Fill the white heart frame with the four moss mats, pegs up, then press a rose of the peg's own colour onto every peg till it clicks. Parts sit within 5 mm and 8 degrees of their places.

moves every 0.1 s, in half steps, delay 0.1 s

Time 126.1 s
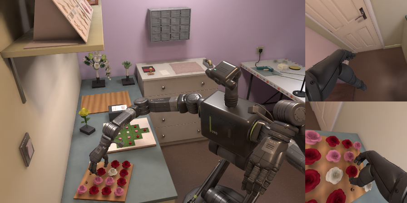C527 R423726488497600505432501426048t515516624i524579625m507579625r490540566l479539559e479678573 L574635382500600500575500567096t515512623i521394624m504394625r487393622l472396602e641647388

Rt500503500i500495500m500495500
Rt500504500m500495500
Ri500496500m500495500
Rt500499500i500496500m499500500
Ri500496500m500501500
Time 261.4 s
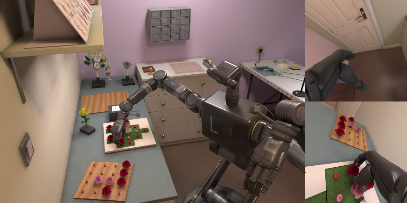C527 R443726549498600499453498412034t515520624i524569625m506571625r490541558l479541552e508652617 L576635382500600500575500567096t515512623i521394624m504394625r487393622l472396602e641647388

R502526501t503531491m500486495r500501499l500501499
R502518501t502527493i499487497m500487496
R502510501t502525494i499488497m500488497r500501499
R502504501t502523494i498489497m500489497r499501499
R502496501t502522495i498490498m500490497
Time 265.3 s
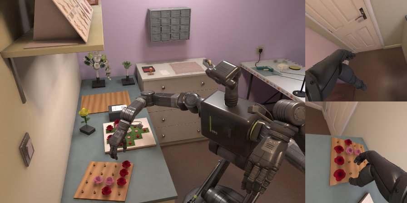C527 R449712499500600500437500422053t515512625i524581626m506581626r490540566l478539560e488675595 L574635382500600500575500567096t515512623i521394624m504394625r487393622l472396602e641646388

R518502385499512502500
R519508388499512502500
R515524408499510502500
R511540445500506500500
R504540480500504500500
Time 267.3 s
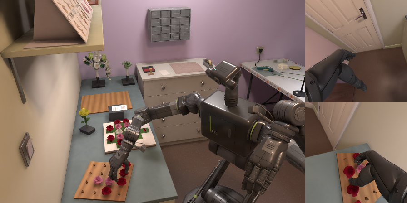C527 R453722471500600500429500429053t515512625i524581626m506581626r490540566l478539560e480690565 L575635382500600500575500567096t515512623i521394624m504394625r487393622l472396602e641646388

R503536499
R502530501
R502522501
R501510503
hold
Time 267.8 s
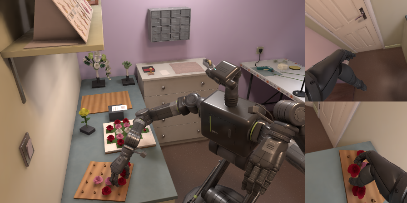C527 R453730471500600500429500429053t515512625i524581626m506581626r490540566l478539560e482693566 L574635382500600500575500567096t515512623i521394624m504394625r487393622l472396602e641646388

hold
Rt500503500i500497500m500497500
Rt500505500i500495500m500495500
Ri500494500m500495500
Rt500505500i500494500m500495500
Rt500505500i500493500m500494500
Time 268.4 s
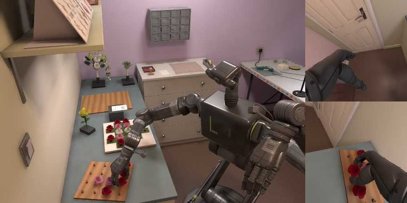C527 R453730471500600500429500429044t515517625i524575626m506576626r490540566l478539560e482694566 L574635382500600500575500567096t515512623i521394624m504394625r487393622l472396602e641646388

Rt500502499i500497499m500498499
Rt501509498i499495498m500496498r500500498l501501499
R501500503t501516497i499492498m500494498r500500497l501500497
Rt501519496i499491498m500493498l501500497
Ri499490499m500492498r500500497l501500497
Rr500500497l501500497
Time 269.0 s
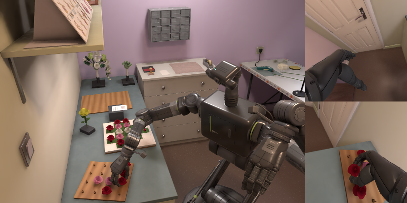C527 R453730471500600500429500429041t515518624i524574625m506574625r490540563l479539557e482694566 L575635382500600500575500567096t515512623i521394624m504394625r487393622l472396602e641646388

Ri499490498m500491498r500500497
Rr500500497l500500498
hold
R502498501r500501497l500501498
hold
hold
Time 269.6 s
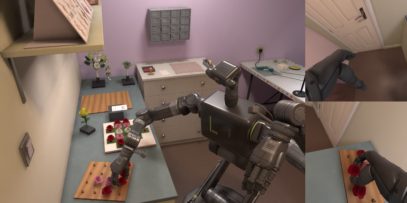C527 R453730471500600500429500429040t515518624i524573625m507574625r491540559l479539553e482694566 L574635382500600500575500567096t515512623i521394624m504394625r487393622l472396602e641646388

R502480501t502518497r499501499l500501499
R501458503e492478498
R501426507499498502500
R503410520r500502499l500501499
R506426553500496500500
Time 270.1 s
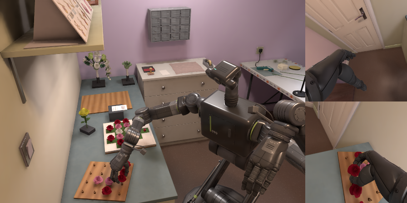C527 R453722471500600500429500429040t515518624i524573625m507574625r490541557l479541551e481690566 L574635382500600500575500567096t515512623i521394624m504394625r487393622l472396602e642646388

R505456589500494500500
R505482614501492498500
R507492619501492498500
R507498619500492500500
R508500616500492500500
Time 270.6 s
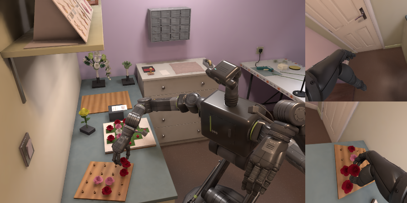C527 R455712492500600500433500426040t515518624i524573625m507574625r490543556l478542551e485681586 L574635382500600500575500567096t515512623i521394624m504394625r487393622l472396602e642646388

R507498615500492500500
R508496617501492498500
R508496617501494498500
R507498619500494500500e589388568
R508498616500494500500e588406552
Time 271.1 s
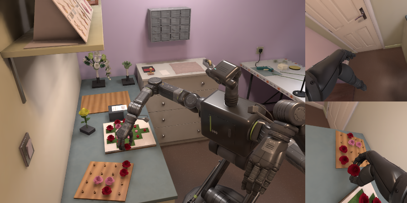C527 R457712521500600500438500421040t515518624i524573625m507574625r490543556l478542551e502657613 L574635382500600500575500567096t515512623i521394624m504394625r487393622l472396602e641646388

R508498617500492500500e587424542
R506496616500492500500e581444534
R505496618500492500500e580468534
R508498617501492498500e574492531
R508500616501492498500
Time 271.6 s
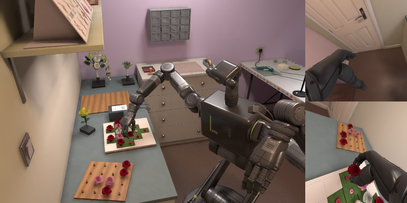C527 R459712551499600500443499418040t515518624i524573625m507574625r490543556l478542551e524639623 L575635382500600500575500567096t515512623i521394624m504394625r487393622l472396602e642646388

R509500614500492500500
R508498616502492501500
R508498616502492501500
R507500615503492499500
R508516608501492498500
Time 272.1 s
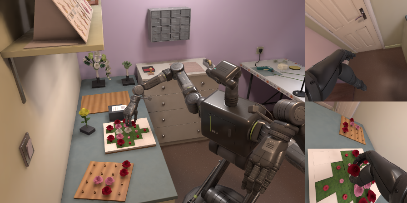C527 R461712580499600500448499414040t515518624i524573625m507574625r490543556l478542551e540643630 L575635383500600500575500567096t515512623i521394624m504394625r487393622l472396602e641646388

R506532594501492498500
R505546559
R503548524
R500532504
R500512500
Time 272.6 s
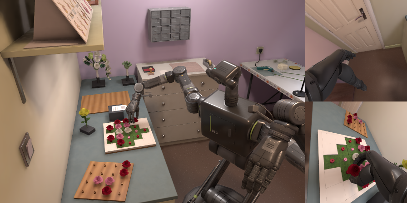C527 R462721599500600499453499412040t515518624i524573625m507574625r490543556l478542551e544650632 L575635383500600500575500567096t515512623i521394624m504394625r487393622l472396602e641646388

R501498498502500501500
hold
hold
R500504496504500502500
R499508493505500503500
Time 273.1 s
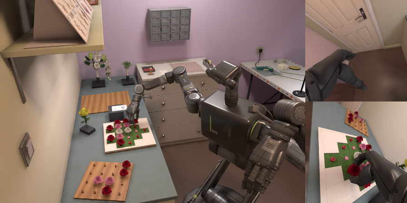C527 R462722599500600500453500412040t515518624i524573625m507574625r490543556l478542551e543650632 L575635383500600500575500567096t515512623i521394624m504394625r487393622l472396602e641646388

R501514494505500503500
R500516496
R501520498
R501518498
R500512500
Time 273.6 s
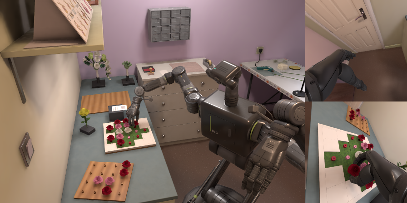C527 R462726598498600503453502412040t515518624i524573625m507574625r490543556l478542551e543650632 L575635383500600500575500567096t515512623i521394624m504394625r487393622l472396602e641646388

hold
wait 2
R498500499t501509499i499495499m500496499
R498496499t500501500i500500501m500499500
R500490500t500499500i500501500m500501500
R500484500t500499500i500501500m500501500
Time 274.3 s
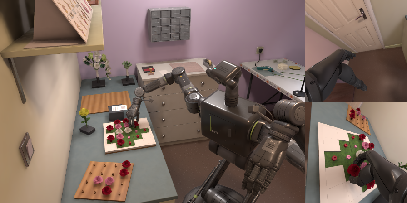C527 R462727598498600503453502412042t516517625i524574626m507574625r490543556l478542551e542651632 L575635383500600500575500567096t515512623i521394624m504394625r487393622l472396602e641646388

Rm500501500
R501492498i500501500r500500501l500500501
Rt500501500r500498504l500498504
Rt499506500i499494500m500495500r500497510l501497509
Ri499494500
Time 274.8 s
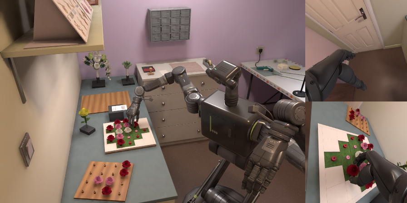C527 R462725598498600503453502412043t516517625i524575626m507575625r490541559l478540553e543650632 L575635383500600500575500567096t515512623i521394624m504394625r487393622l472396602e641646388

Rt499505500i500494500m500495500
Rt500501500i500499500m500499500
Rt501508499i499496499m499496499r500500499l500501499
Rr500501498l500501498
Rt501509499i499495499m500495499
Ri500495499r500500498l500500498
R500504500
R500514500t500508498r500500499
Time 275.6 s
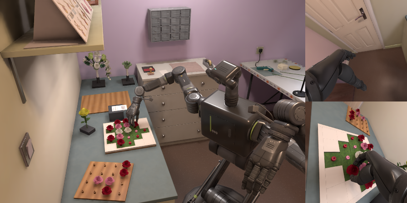C527 R462725598498600503453502412034t515522625i524570626m506571626r490540563l478540557e543650632 L575635383500600500575500567096t515512623i521394624m504394625r487393622l472396602e641646388

R500522500
R500530500
R500534500
hold
hold
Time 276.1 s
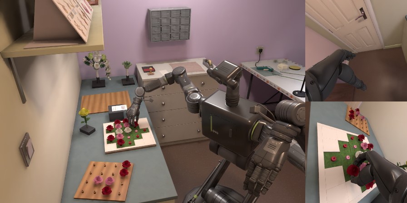C527 R462726598497600503452501412035t514519624i524569625m506571625r490540563l478540557e542651632 L576635382500600500575500567096t515512623i521394624m504394625r487393622l472396602e641646388

R501530503
hold
R501528503
R501518503
R501508503r500500499
R501498503
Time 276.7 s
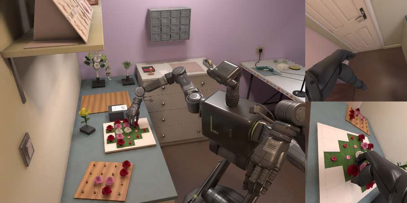C527 R462726598498600503452502412035t514520624i524569625m506571626r490540563l478540557e542651631 L575635382500600500575500567096t515512623i521394624m504394625r487393622l472396602e641646388

R502490501l501500499
R500490500i499495499
Rt501508499i499494499m500494498
hold
Rt500508499
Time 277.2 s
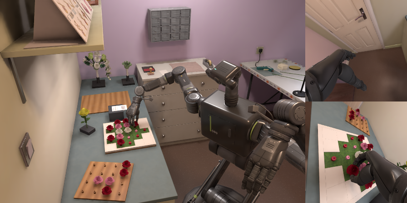C527 R462725598498600503453502412034t515521624i524570625m507571626r490540562l479539556e543650632 L575635383500600500575500567096t515512623i521394624m504394625r487393622l472396602e641646388

hold
R500500500i499495499r500501499
R500506500
R500508500t500504499i500497499m500498499
Rt501500500i500499500m500499500r500499501
R500500500t500499500i500501500m500501500
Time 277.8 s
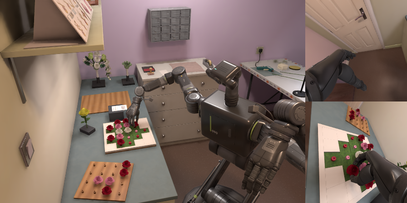C527 R462726598498600503453502412035t515520624i525570625m507571626r490541561l479540556e543651632 L575635383500600500575500567096t515512623i521394624m504394625r487393622l472396602e641646388

Rt500498500i500502500m500502500
Rt500498500i500502500m500503500
Rt500497500i500503500m500503500
Rt500493500i499510500m500508500r500500501l500500502
Rt500495500i499510500r500500502
Ri499506500
Ri500501500r500500502l500500502
